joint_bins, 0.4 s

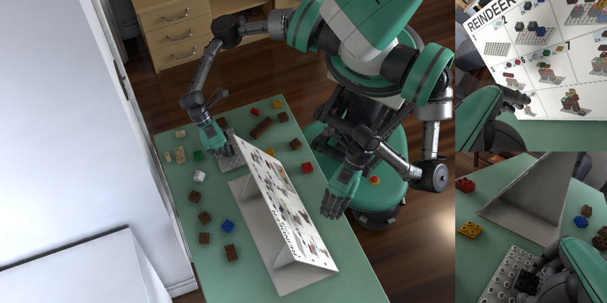R joints 62 67 -42 96 108 -71 -35, 528 -259 32, -21 16 -97, 54 84 3, 13, tips 16 29 124, 15 68 125, 7 45 63, -10 43 56, -22 42 51. L joints 61 27 -23 124 29 -114 36, 544 155 151, 0 0 -100, -100 0 0, 96, tips 15 12 123, 21 -106 124, 4 -106 125, -13 -107 122, -28 -104 102. Torso joints 105. Base. Camera 1229 416 1546, -39 -37 -84, -59 80 -8

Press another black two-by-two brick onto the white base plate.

125 127 127 127 127 131 125 1 128 128 128 128 128 128 128 128 128 128 128 128 128 128 128 128 128 128 128 128 128 128 255 128 128 128 128 128 128 128 128 128 128 128 128 128 128 128 128 128 128 128
